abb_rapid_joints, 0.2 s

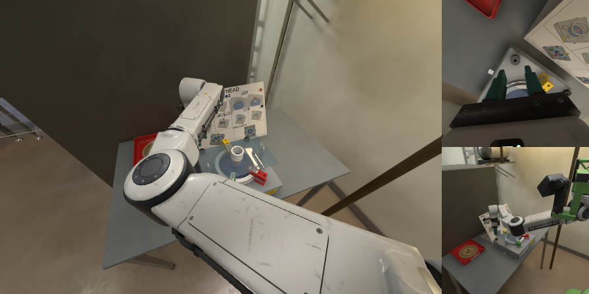R joints -34 74 89 82 105 88 -81, 942 -8 983, -1 -1 -100, 55 -84 0, 40. Torso joints 525. Base. Camera 509 154 1444, 57 -35 -75, -52 -85 0
MoveAbsJ [-34.0,74.4,89.2,81.6,105.1,88.4,-80.8], vmax, fine, tool0;
g_MoveTo 39.7;
Set_torso [525.3];
Set_base [0.0,0.0,0.0];

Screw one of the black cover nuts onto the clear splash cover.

MoveAbsJ [-33.4,72.2,91.1,79.3,107.4,85.5,-80.1], vmax, fine, tool0;
Set_base [0.0,0.1,0.0];
